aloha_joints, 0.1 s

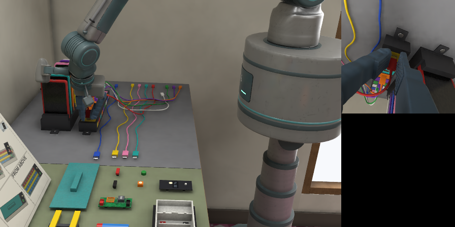R joints -17 68 78 -35 44 131, 658 89 53, 7 -40 -91, 100 7 4, 14. Torso joints 325. Base. Camera 444 1160 539, -4 -91 -40, -100 2 4
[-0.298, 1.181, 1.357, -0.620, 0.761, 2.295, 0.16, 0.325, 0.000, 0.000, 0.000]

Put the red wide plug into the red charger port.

[-0.289, 1.187, 1.359, -0.601, 0.736, 2.277, 0.09, 0.325, 0.000, 0.000, 0.000]
